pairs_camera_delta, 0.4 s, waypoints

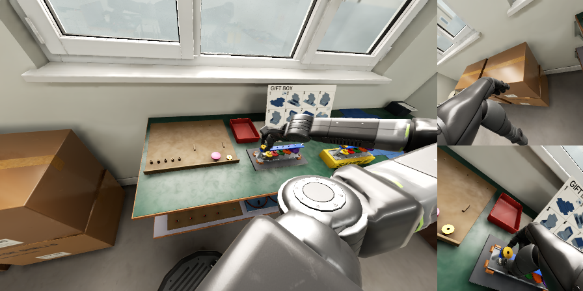R 206 6 657, -11 69 72, -9 -73 68, 10, tips 15 30 125, 15 65 125, 7 45 63, -10 43 56, -22 42 51. L -477 168 205, -10 68 73, 71 56 -43, 96, tips 15 12 123, 21 -106 124, 4 -106 125, -13 -107 122, -28 -104 102. Base. Head -46 41. Camera 560, 10 -68 -73

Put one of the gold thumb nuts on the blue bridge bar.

R: position x=-2 y=-1 z=+0 rotation rx=-4.5 ry=+32.0 rz=+33.4 grip=-10 thumb thumb_x=+4 thumb_y=+12 thumb_z=-3 index index_x=+2 index_y=-13 index_z=-3 ring ring_x=+0 ring_y=+0 ring_z=+1 little little_x=+0 little_y=+0 little_z=+1 | L: position x=+0 y=+0 z=+0 | base forward=+0 left=+0 turn_left=+0.0
